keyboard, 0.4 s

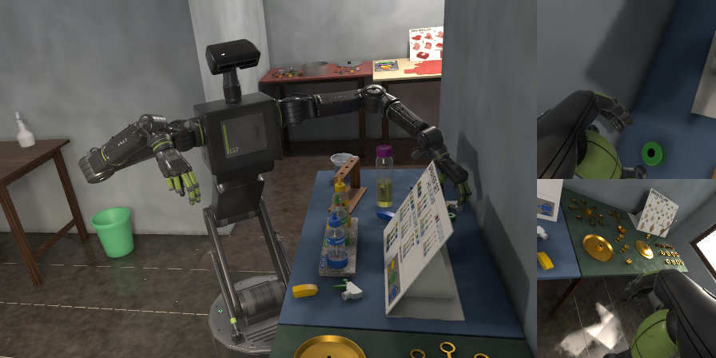R -286 526 1113, 6 99 -9, 56 -11 -82, 73, tips 15 3 125, 24 91 125, 7 91 125, -10 40 66, -22 39 60. L 545 757 1361, 0 100 0, -61 0 79, 52, tips 15 -14 124, 24 -80 126, 7 -80 125, -10 -40 66, -21 -39 59. Base. Camera 1642, -5 41 91, 99 11 0

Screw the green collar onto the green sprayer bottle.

L> f12
